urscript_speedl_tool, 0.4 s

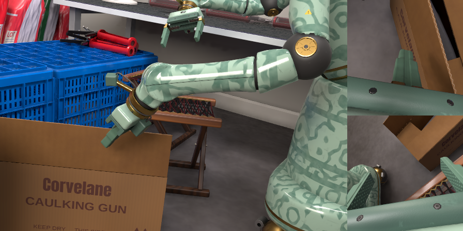R 43 181 1357, -12 63 -76, -85 33 41, 110. L -108 372 902, -52 81 26, 42 -2 91, 0. Camera 725, 4 31 95, 99 -12 0

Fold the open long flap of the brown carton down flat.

speedl(in_tool([0.000, 0.000, 0.000, 0.00, 0.00, 0.00]), a=5) # right
rq_move(0) # right
speedl(in_tool([0.002, 0.000, 0.012, 0.03, -0.01, 0.00]), a=5) # left
rq_move(254) # left
